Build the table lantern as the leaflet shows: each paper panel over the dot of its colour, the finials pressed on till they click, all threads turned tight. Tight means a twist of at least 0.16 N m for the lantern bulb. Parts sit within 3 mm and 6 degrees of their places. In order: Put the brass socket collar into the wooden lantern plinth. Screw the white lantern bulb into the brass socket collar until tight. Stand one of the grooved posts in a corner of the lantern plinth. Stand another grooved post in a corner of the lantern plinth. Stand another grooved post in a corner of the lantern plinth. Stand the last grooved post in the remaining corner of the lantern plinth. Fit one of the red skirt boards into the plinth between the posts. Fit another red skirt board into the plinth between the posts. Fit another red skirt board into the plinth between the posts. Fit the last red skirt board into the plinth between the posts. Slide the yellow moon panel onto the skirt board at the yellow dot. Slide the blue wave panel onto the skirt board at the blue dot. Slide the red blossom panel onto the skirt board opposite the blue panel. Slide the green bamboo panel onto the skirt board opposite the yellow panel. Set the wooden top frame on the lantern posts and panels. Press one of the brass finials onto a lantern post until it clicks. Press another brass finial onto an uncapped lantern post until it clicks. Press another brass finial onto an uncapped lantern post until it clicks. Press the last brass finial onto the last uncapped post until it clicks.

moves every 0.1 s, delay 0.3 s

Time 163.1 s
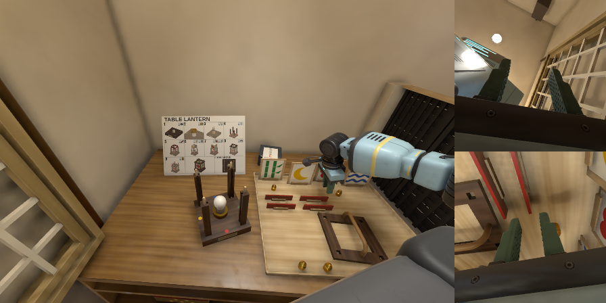C535 R602630367520598499506500600025e618557299 L437628235508419558403506522051e440616151

L488457490505482498500
L491471492503487498500
L495485496501493498500
L499495499
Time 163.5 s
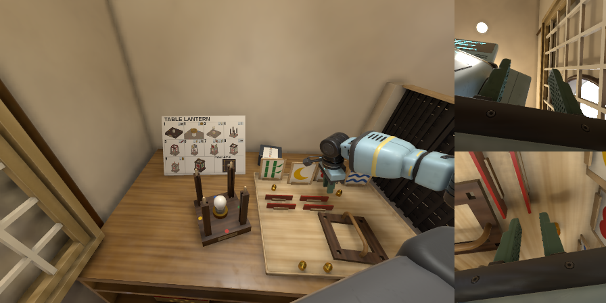C535 R602630368519598499506499600025e618557299 L430605230489413548401504486051e454607144

hold
L500500501501500500500
hold
L500500500
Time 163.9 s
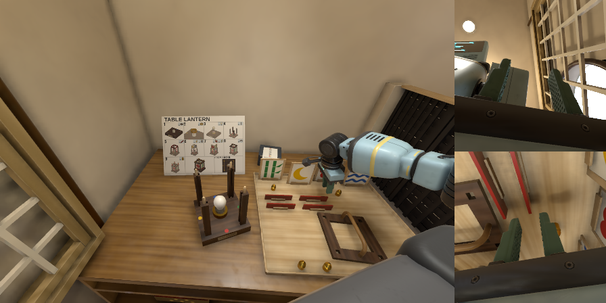C535 R602631367520598499506500600025e618557299 L428597228481413545404507474051e460604143

R500501500
R498507500
R495515499500499500500
R495521499
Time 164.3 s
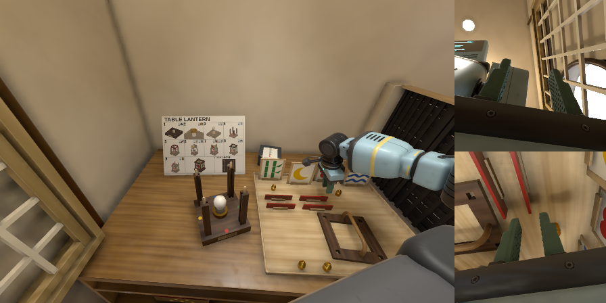C535 R602631367520598499506500600025e618557299 L428597228481412544404507474051e460604143

R497523499
R499521500
R500517500
R500510500
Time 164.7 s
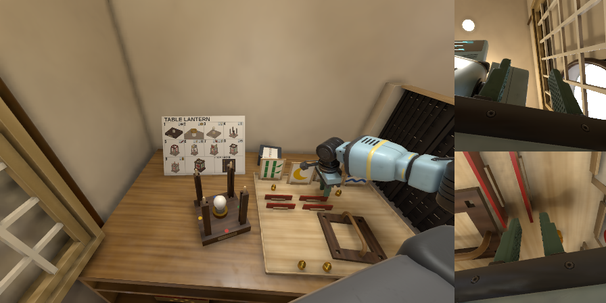C535 R600636367520598499505500600025e617559300 L428597228481412544404507474051e460604143

hold
hold
R500500500500500500474
hold
